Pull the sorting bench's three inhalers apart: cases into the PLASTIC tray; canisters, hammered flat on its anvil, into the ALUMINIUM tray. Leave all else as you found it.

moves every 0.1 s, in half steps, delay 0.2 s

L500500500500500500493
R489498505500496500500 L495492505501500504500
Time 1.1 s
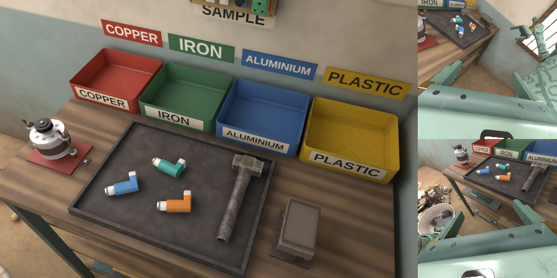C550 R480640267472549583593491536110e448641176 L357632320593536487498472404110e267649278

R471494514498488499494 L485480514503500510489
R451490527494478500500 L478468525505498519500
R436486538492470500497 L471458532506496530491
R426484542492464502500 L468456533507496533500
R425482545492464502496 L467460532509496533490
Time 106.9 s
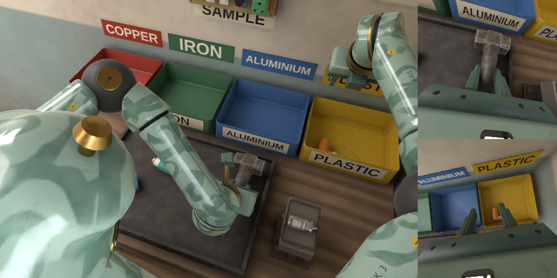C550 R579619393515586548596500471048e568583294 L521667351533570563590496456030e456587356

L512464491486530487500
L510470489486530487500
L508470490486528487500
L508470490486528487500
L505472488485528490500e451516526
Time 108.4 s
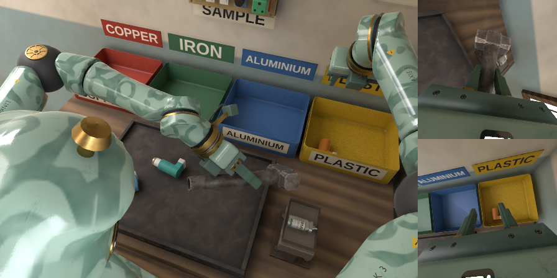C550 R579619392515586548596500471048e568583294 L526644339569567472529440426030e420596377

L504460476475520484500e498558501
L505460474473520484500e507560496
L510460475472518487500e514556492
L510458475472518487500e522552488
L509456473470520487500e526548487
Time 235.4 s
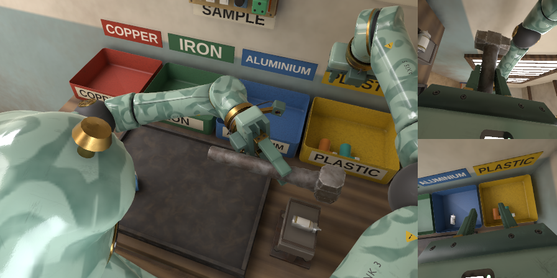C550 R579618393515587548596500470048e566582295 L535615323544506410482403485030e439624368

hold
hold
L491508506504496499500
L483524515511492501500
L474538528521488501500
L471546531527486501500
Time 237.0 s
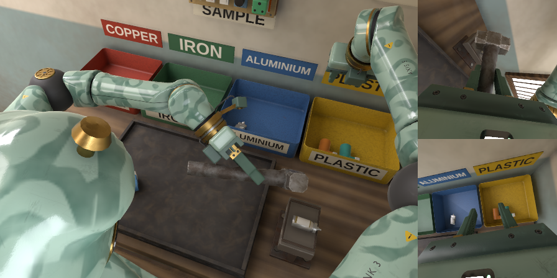C550 R579618393515587548596500470048e566582295 L527637336567553448506427432030e418609378

L491520521523482500500e503448495
L491520521521480501500
L491520519519480501500
L492522517518478504500
L494522518518474504500
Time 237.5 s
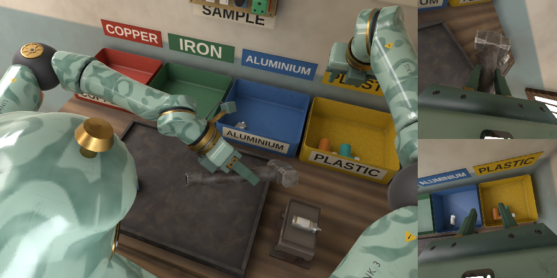C550 R579618394515587548596500470048e566582295 L525646342572566478526445420030e418593377

L494522518518472504500
L495518512516470504500
L498514509515470502500
L499512504517470502500e549490481
L498510501518468504500
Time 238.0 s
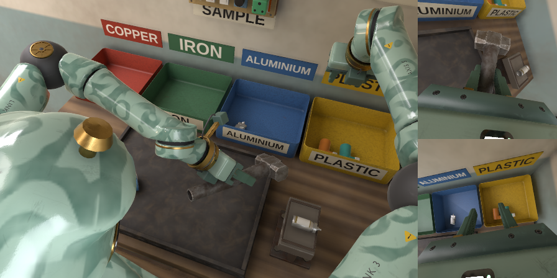C550 R579618393515587547596500470048e566582295 L524654347569572508550461422030e424592375

L499506498518470506500
L498508499518470506500
L498508499520470505500
L496508499520470507500
L494514502522472506500
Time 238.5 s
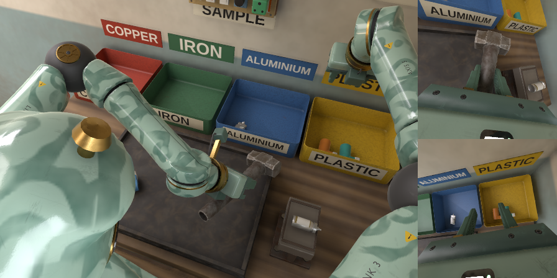C550 R579618393515587547596500470048e566582295 L524658348557572538573476436030e440588368

L489520507525474508500
L488530509523476508500
L488536509520480507500
L489536507516486504500
L493528504511494501500
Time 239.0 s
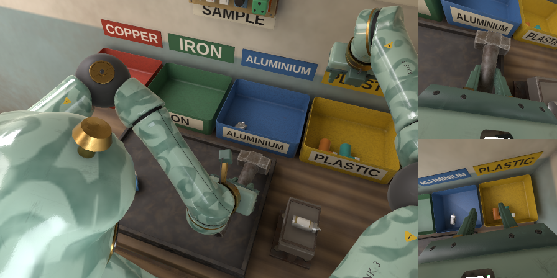C550 R579618393515587548596500470048e566582295 L522665350538566564589494455030e457587356

L496520499506498500500
L498516499506500500510
hold
hold
hold
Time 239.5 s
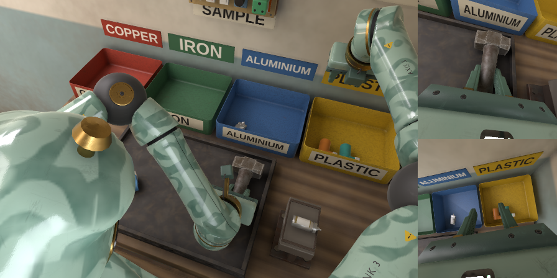C550 R579618393515587548596500471048e566582295 L521673352532563571592499460038e462593352

hold
hold
hold
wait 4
L496482493
L495462483501502502500
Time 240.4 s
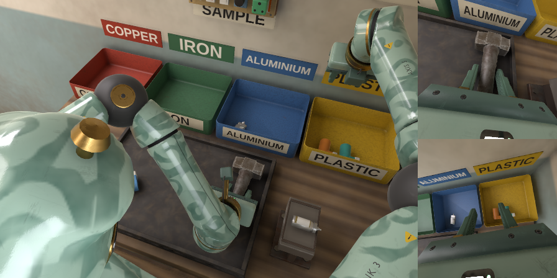C550 R579617393515587548596500470048e566582295 L521673351532562572592500460040e463593351

L502448477501514504500
L512444474500528506500e479448506
L519454478498536509500
L524468483497536511500
L527478486497536511500
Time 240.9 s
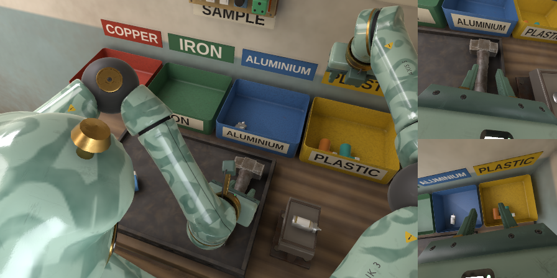C550 R579617393515587548596500471048e566582295 L522662346539563567585503447040e460585351

L530480488495536512500
L528482488495536512500
L526482489496536509500
L524482488496536509500
L524484488495536512500
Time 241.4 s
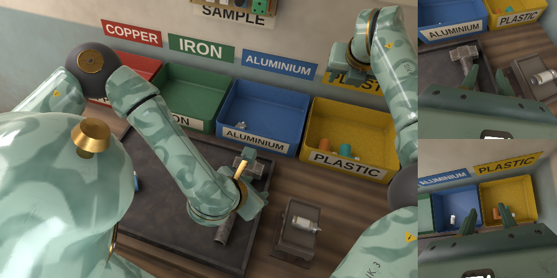C550 R579617393515587548596500470048e566582295 L530657343552571548561509421040e453581356

L521484486497536511500
L519484485496536509500
L519484485496538507500
L517486485496538507500e486498510
L515488486498536507500
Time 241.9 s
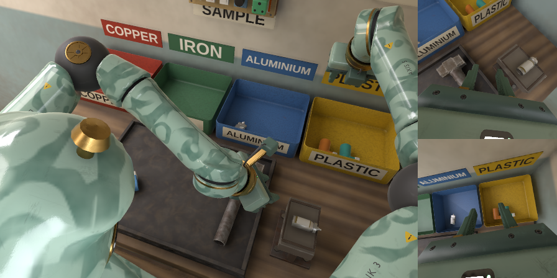C550 R579617393515587548596500470048e566582295 L536652339557578526530510405040e448581361

L512488484498536507500
L512486482498538507500
L510488483500538506500
L510492483500538506500
L510492483497540505500
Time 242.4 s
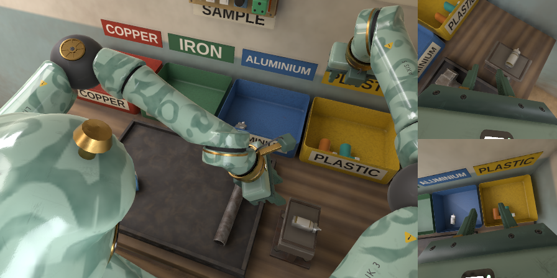C550 R578617393515587548596500470048e567582295 L540649335557582504494509401040e446581363

L508492483497538503500
L508492483497538503500
L509494485499538502500
L509494485498540501500
L509492485496540501500
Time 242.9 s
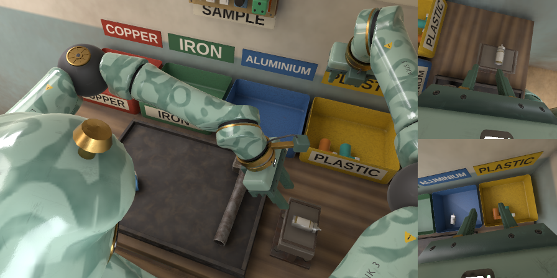C550 R578617393515587548596500470048e567582295 L543647331551584482459505409040e446587364

L509492487496538501500
L509492487496538499500
L509492487496538499500
L508490490498538499500
L508490490498536499500
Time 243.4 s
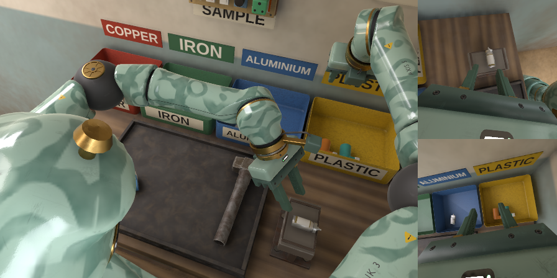C550 R579617393515587548596500470048e567582295 L546645327540583461429502430040e451594362

L506492492498530501500
L505494495498522501500
L503496495500512500500
hold
hold
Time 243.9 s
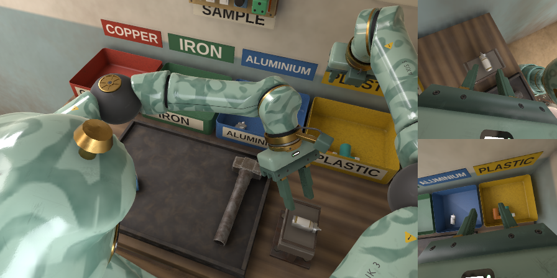C550 R579617393515587548596500470048e567582295 L548643325528582450413500451040e459597356

hold
L498500501500492500500
L498500499500484500500
L495498497500474500500
L495498495500466500500
L492498494500464500500
